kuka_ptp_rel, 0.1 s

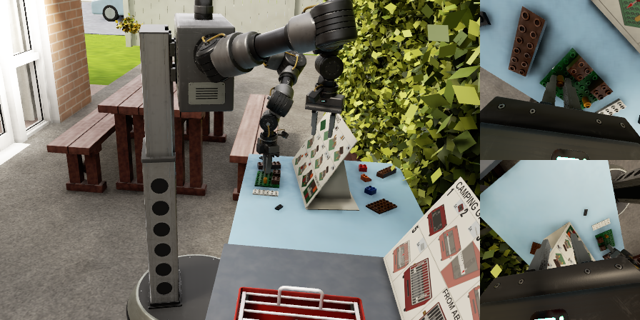R joints 122 46 -119 136 -71 11 116, 395 -300 318, 0 0 -100, -86 51 0, 41. L joints 74 0 -124 111 -64 -26 34, 309 58 30, 0 1 -100, 24 -97 -1, 15. Torso joints 789. Base. Camera -80 -1591 804, 15 90 -40, 99 -15 3

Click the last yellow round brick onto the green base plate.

R: PTP_REL {A1 -0.01, A2 0.01, A3 -0.01, A4 -0.07, A5 0.00, A6 0.02, A7 -0.08}
L: PTP_REL {A1 -0.23, A2 0.02, A3 -0.09, A4 -0.36, A5 0.18, A6 -0.07, A7 -0.36}
L: GRIP(0.5)
